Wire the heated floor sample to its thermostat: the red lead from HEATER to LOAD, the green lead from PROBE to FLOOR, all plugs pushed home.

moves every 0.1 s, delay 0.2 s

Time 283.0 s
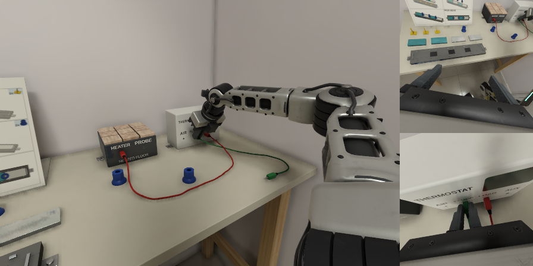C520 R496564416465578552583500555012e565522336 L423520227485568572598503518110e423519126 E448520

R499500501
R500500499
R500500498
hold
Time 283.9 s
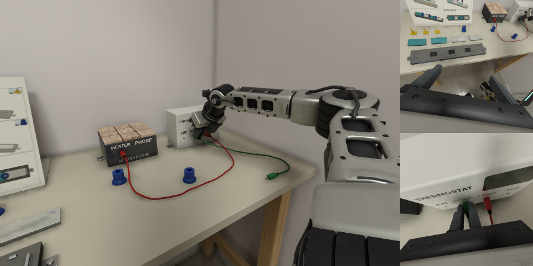C520 R497564416465577554583500555012e566523335 L423520227485568572598503518110e423519125 E448520

R500500499500500500524
hold
R501500500
hold
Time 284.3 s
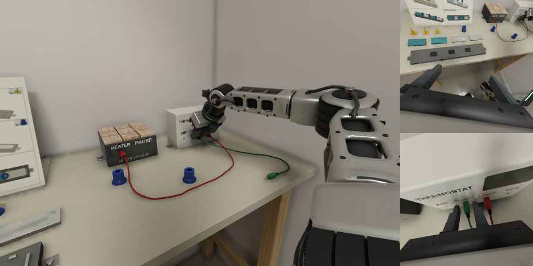C520 R497564416465577553583500555029e566523335 L423520227485568572598503518110e423519126 E448520

R502497498
R505489492500499500500
R509482486499497498500
R514480483498491495500
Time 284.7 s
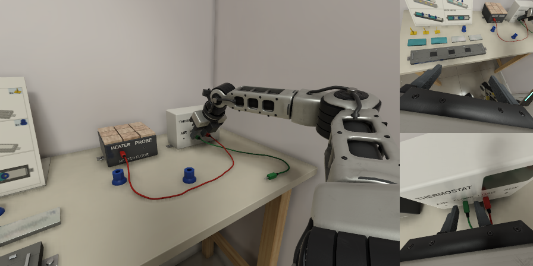C520 R497563415465577553583500555036e567523335 L423520227485568572598503518110e423519126 E448520

R516481482496486493500
R518483482495484492500
R519484481495483492500
R520485480494483492500
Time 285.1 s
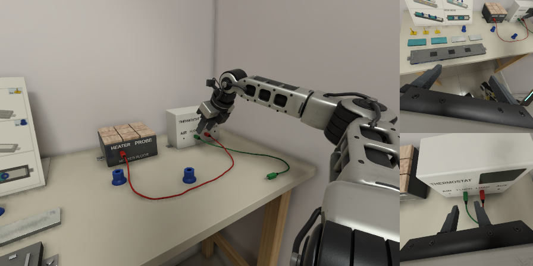C520 R503555408463581545574496567036e572527333 L423520227485568572598503518110e423519126 E448520

R521487479493484492500
R521488479493484492500
R522490478493484493500
R523492478492484493500
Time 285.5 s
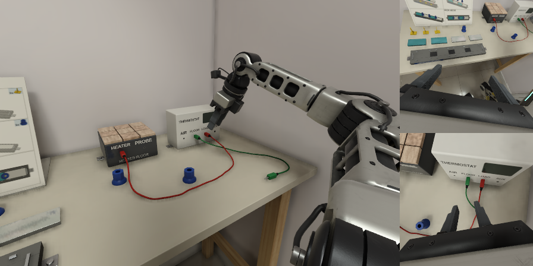C520 R512548399464589529555495583036e574527332 L423520227485568572598503518110e423519126 E448520

R524495478492483494500
R524498477493483495500
R522500479493484496500
R516502485495488498500
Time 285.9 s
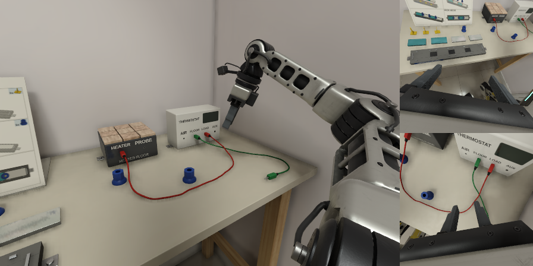C520 R522545390467594511532501595036e575527331 L423520227485568572598503518110e423519126 E448520

R510503490497493499500
R507504493498495499500
R507503494498494499500
R506502493498494499500
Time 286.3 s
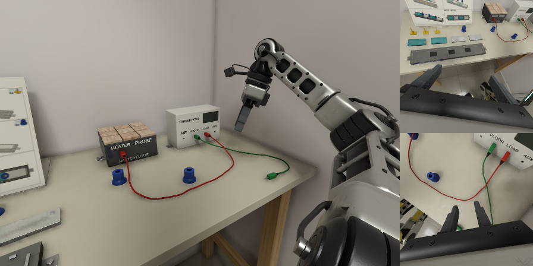C520 R528546384469595500517506598036e576532331 L423520227485568572598503518110e423519126 E448520

R507502493498495499500e504498498
R509503492498494500500e509494493
R511504491498492501500e511493491
R511507490498491501500
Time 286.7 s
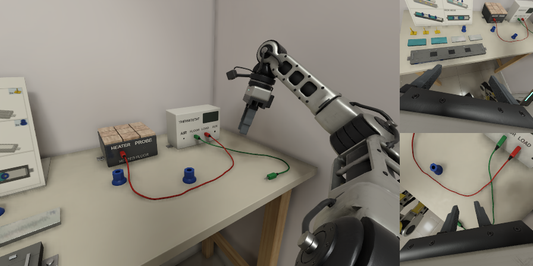C520 R531547381470595495509508599036e576534331 L423520227485568572598503518110e423519126 E448520

R511507490498491501500
R514508488498488501500e514484483
R516511485499484503500e515479480
R518512483499482504500e515480478
